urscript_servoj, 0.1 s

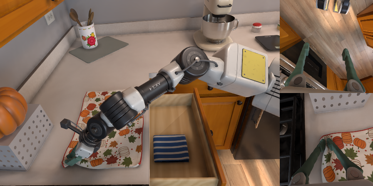R joints -20 142 33 53 -54 6 -28, 820 -709 934, 44 -47 -76, -72 -69 2, 5. L joints 163 1 -96 112 -71 29 -155, 433 -18 903, 0 0 -100, 0 100 0, 124. Torso joints 229. Camera 895 -177 1561, -50 -61 -61, -73 68 -8
servoj([-0.3481, 2.4763, 0.5813, 0.9179, -0.9398, 0.0975, -0.4852]) # right
rq_move(244) # right
servoj([2.8488, 0.0114, -1.6822, 1.9571, -1.2318, 0.5093, -2.7113]) # left
rq_move(0) # left
set_torso([0.229])

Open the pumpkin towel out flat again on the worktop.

servoj([-0.3461, 2.4769, 0.5795, 0.9135, -0.9409, 0.1025, -0.4885]) # right
servoj([2.8492, 0.0103, -1.6824, 1.9556, -1.2321, 0.5099, -2.7120]) # left
